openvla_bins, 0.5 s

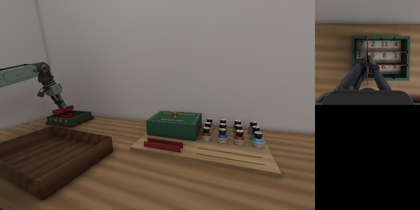R -595 7 967, 19 83 52, 92 3 -39, 2. Base. Camera 293, -6 -97 -23

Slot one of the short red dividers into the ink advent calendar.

128 131 129 127 127 129 0 128 128 128
